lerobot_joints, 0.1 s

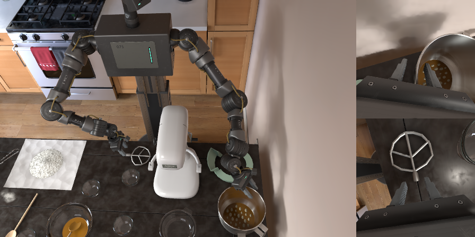R joints 63 27 -113 105 -46 -29 -111, 362 -123 63, 1 23 -97, 100 -2 0, 46. L joints 43 40 -46 56 -33 -60 -66, 644 575 141, 33 55 -77, 85 -52 0, 45. Torso joints 930. Base. Camera 1289 331 1547, -61 -8 -78, -5 100 -6
{"right_j1.pos": 62.5, "right_j2.pos": 26.5, "right_j3.pos": -113.3, "right_j4.pos": 105.0, "right_j5.pos": -45.8, "right_j6.pos": -28.8, "right_j7.pos": -111.5, "right_grip.pos": 42, "left_j1.pos": 43.4, "left_j2.pos": 40.3, "left_j3.pos": -46.2, "left_j4.pos": 56.5, "left_j5.pos": -32.9, "left_j6.pos": -60.3, "left_j7.pos": -66.0, "left_grip.pos": 41, "t1.pos": 930.2, "forward.pos": 0.0, "left.pos": 0.0, "turn_left.pos": 0.0}

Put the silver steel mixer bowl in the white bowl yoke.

{"right_j1.pos": 62.5, "right_j2.pos": 26.6, "right_j3.pos": -113.3, "right_j4.pos": 105.0, "right_j5.pos": -45.8, "right_j6.pos": -28.8, "right_j7.pos": -111.5, "right_grip.pos": 42, "left_j1.pos": 43.3, "left_j2.pos": 40.4, "left_j3.pos": -46.4, "left_j4.pos": 56.8, "left_j5.pos": -32.6, "left_j6.pos": -60.5, "left_j7.pos": -65.9, "left_grip.pos": 41, "t1.pos": 930.2, "forward.pos": 0.1, "left.pos": 0.0, "turn_left.pos": 0.0}
